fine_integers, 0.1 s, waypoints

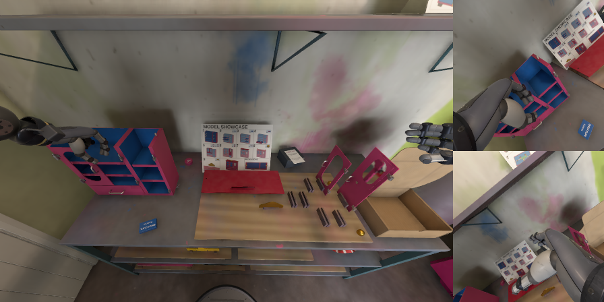R 366 -367 1386, 52 78 -33, 82 -57 -4, 96, tips 15 -12 123, 21 106 124, 4 106 125, -13 107 122, -28 104 102. L 473 427 1223, 3 0 -100, -99 16 -3, 23, tips 15 -28 125, 23 -65 125, 7 -66 125, -10 -41 66, -21 -39 60. Base. Camera 133 2 1569, 73 2 -68, 3 -100 0
36563,-36712,138618,-19470,-9894,-13512,9600,1494,-1209,12304,2112,10564,12424,395,10631,12532,-1255,10668,12163,-2815,10435,10223,47280,42683,122309,-20229,23803,-283,2250,1541,-2778,12484,2342,-6479,12543,673,-6577,12540,-977,-4055,6596,-2122,-3888,5968,0,0,0

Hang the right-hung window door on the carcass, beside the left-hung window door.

36543,-36698,138639,-19469,-9892,-13514,9600,1492,-1200,12307,2112,10562,12425,393,10631,12533,-1256,10666,12164,-2816,10434,10224,46360,40281,122039,-20285,23817,-314,2226,1545,-2768,12485,2335,-6577,12540,671,-6615,12534,-980,-4065,6506,-2097,-3880,5968,-2,0,10
